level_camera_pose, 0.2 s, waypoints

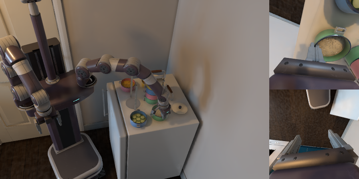R -405 1020 751, 0 100 0, 84 0 54, 94. L 254 1255 1032, 15 99 6, -44 1 90, 4. Base. Camera 1303, 3 70 72, 100 -4 0
R399755438500600500584500554094 L563814508515599506456501590004 B500500500

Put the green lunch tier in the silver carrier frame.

L561796508515599504468501595000
